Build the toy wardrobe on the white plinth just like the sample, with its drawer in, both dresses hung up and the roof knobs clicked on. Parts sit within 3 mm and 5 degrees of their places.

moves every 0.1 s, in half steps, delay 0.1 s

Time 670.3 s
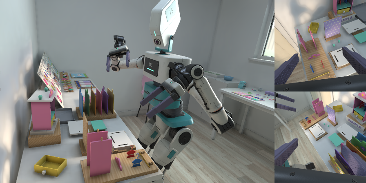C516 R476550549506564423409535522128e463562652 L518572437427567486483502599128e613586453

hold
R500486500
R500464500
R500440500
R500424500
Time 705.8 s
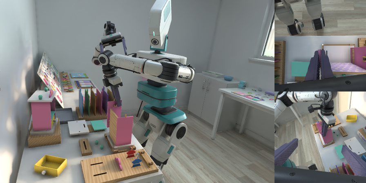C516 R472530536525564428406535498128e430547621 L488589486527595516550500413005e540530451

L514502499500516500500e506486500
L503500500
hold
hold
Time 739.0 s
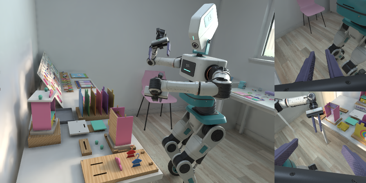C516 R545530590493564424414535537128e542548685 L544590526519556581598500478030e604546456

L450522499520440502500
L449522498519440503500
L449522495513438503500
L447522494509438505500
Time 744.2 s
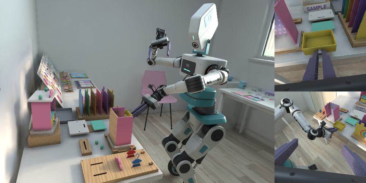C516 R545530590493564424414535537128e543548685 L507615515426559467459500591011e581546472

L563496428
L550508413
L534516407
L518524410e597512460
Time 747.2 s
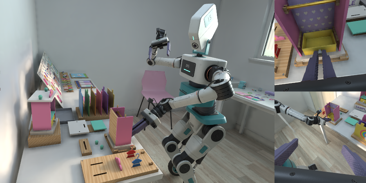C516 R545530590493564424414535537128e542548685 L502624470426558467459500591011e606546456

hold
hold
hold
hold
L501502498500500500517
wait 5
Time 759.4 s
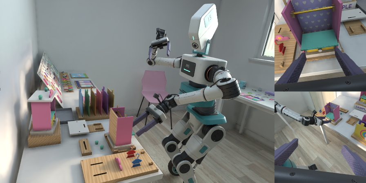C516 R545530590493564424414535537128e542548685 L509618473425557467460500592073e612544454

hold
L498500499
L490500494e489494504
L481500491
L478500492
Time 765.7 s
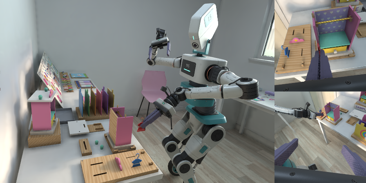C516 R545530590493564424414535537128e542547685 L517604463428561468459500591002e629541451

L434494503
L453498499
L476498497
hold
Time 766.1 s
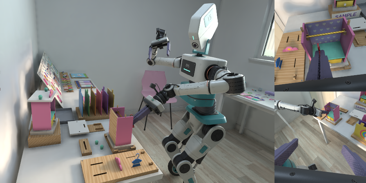C516 R545530590493564424414535537128e542547685 L503603464428561467459500591002e615538453

hold
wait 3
L501502498
hold
hold
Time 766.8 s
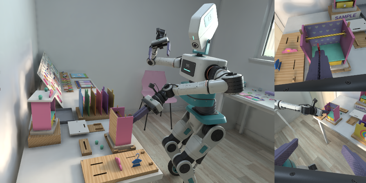C516 R545530590493564424414535537128e543547685 L502603464428561468459500591002e615538453

hold
L487500494
L474500490
L468500488
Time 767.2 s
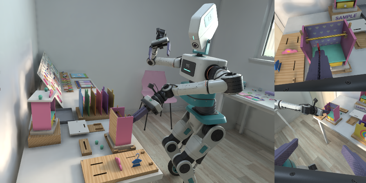C516 R545530590493564424414535537128e543547685 L501603463428561468459500591002e614538453

L469500486
L475502489
L483506493
L490510496
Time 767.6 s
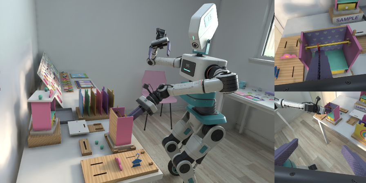C516 R545530590493564424414535537128e542547685 L494603461428561468459500591002e609538455

L494512498
hold
hold
L502502501
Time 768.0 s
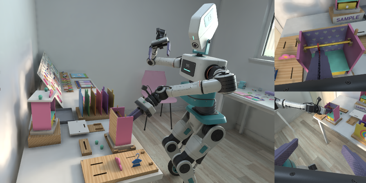C516 R545530590493564424414535537128e542547685 L493605460428561468459500591002e608538455

hold
hold
L501502498501500498514
hold
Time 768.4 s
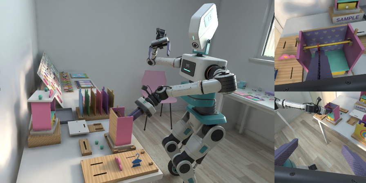C516 R545530590493564424414535537128e542547685 L493605460427561468459500591002e608538455

hold
hold
hold
hold
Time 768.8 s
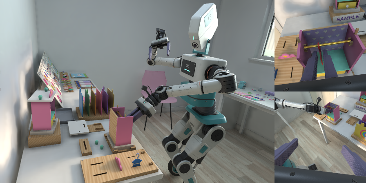C516 R545530590493564424414535537128e542548685 L494605460428561468459500591016e608538455

hold
hold
L516488509
L537476519
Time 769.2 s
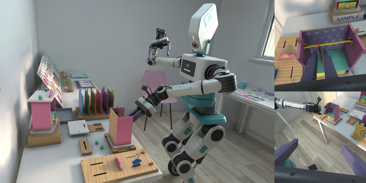C516 R545530590493564424414535537128e542547685 L494605460428561468459500591016e608538455

L550468522
L557470523
L570484524
L579496522500500500508
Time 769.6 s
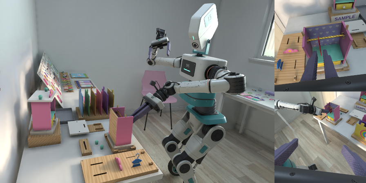C516 R545530590493564424414535537128e543548685 L506599465428561468459500591016e617538453

L578508508
L570518487
L556526461
L543532436
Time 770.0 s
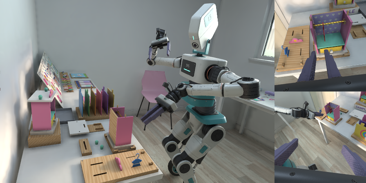C516 R545530590493564424414535537128e543548685 L522601465427561468460500591024e632541450

L527536417
L514536406
L504534402499500502500
L498534402
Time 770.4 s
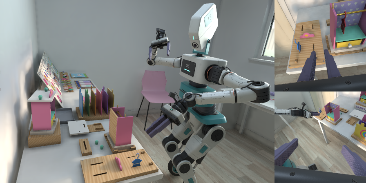C516 R545530590493564424414535537128e543548685 L527609447427561468460500591024e645544451

L495532405
L491528413
L494522431
L498516453
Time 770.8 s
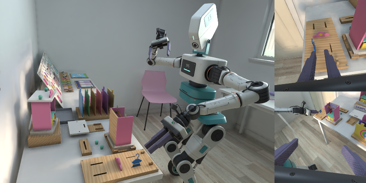C516 R545530590493564424414535537128e543547685 L525615427427560468460500592024e644545451

L499508477
hold
hold
hold
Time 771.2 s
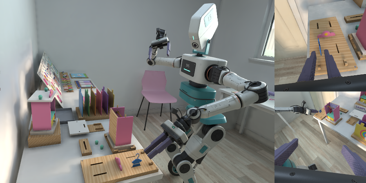C516 R545530590493564424414535537128e543547685 L525617422427560468460500592024e642545451

L490510494
L476520487
L467526487
L467526487
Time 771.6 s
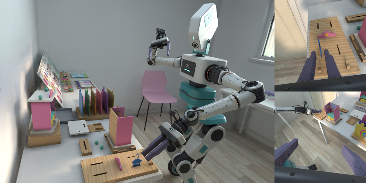C516 R545530590493564424414535537128e543547685 L522619421427560468460500591024e638545451

L474520488
L481516488500498500500
L483512493e473498500
L484510494
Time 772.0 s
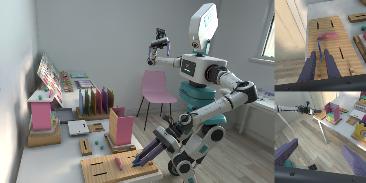C516 R545530590493564424414535537128e542547685 L516624418427560467459500591024e630546451

L490506496
hold
hold
L500498500500500500476
hold
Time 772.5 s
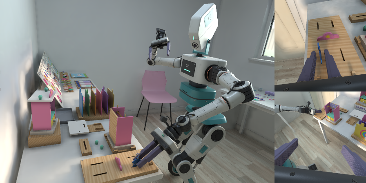C516 R545530590493564424414535537128e542548685 L514626417427560467459500591024e626546451

hold
hold
hold
hold
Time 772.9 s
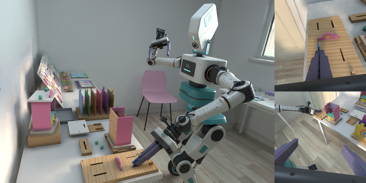C516 R545530590493564424414535537128e542548685 L514625417427560467459500591002e627546451

L500486500
L502470501
L503462508
L504460520
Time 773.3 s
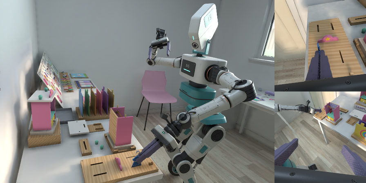C516 R545530590493564424414535537128e542548685 L514621418427560467459500591002e628544451

L509464545
L514466569
L520464584
L523462592
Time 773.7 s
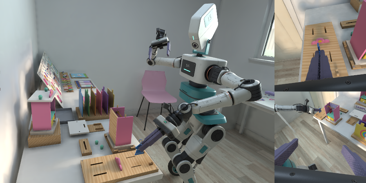C516 R545530590493564424414535537128e542548685 L517613429427560467459500591002e634543450

L520462595
L515462595
L502466598
L485472596
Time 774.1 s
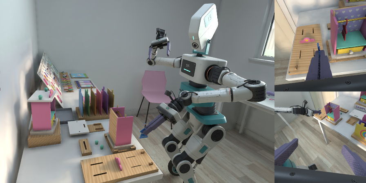C516 R545530590493564424414535537128e542548685 L521605447427560467459500591002e640543451

L460482588
L440492578
L423502560500502500500
L419508544
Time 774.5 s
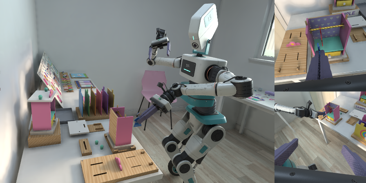C516 R545530590493564424414535537128e542547685 L513601467427560467459500591002e624541451

L434508530
L454506519
L476502509
hold
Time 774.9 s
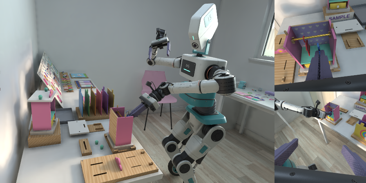C516 R545530590493564424414535537128e542547685 L499603474427561467459500591002e607540455

hold
hold
L487500494
L474500488
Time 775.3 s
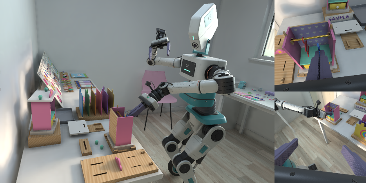C516 R545530590493564424414535537128e542548685 L498603474427560468460500591002e607540455

L468500485
L469500486
L474504490
L481508491e486494507
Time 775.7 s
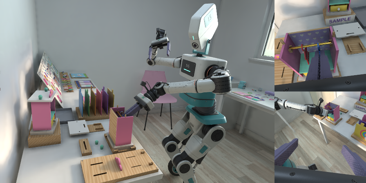C516 R545530590493564424414535537128e542548685 L491603471427560468459500591002e603540457

L490510496e486496507
L497510497e496504502
L500508500
L500504500
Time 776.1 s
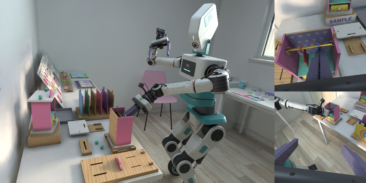C516 R545530590493564424414535537128e543547685 L489605470427560468460500591002e601540458

hold
hold
L500500500501500498514
hold
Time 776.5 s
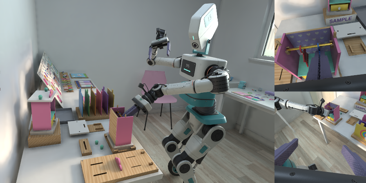C516 R545530590493564424414535537128e542548685 L489605470427560468460500591002e601540458

hold
hold
hold
hold
L517490507
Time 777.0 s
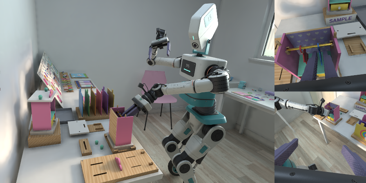C516 R545530590493564424414535537128e542548685 L489605470427561468460500591016e601540458

L534480516
L542470518
L542466518
L532460515
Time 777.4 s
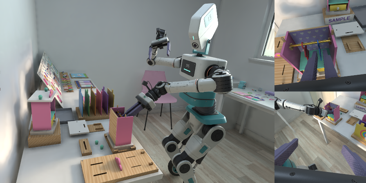C516 R545530590493564424414535537128e542548685 L495601473427561468460500591016e605539456

L517450507
L507438504
L502430501
L500438500
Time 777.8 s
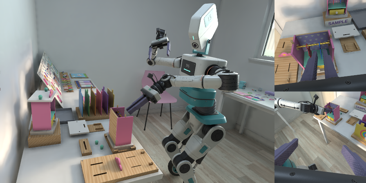C516 R545530590493564424414535537128e542548685 L500590475427561468460500591016e610536455

L498458499
L498478499
hold
hold
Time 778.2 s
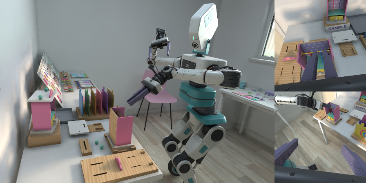C516 R545530590493564424414535537128e542548685 L500580475427561468460500591016e611533455

hold
B500500505
B500500519
L501500498 B500500537
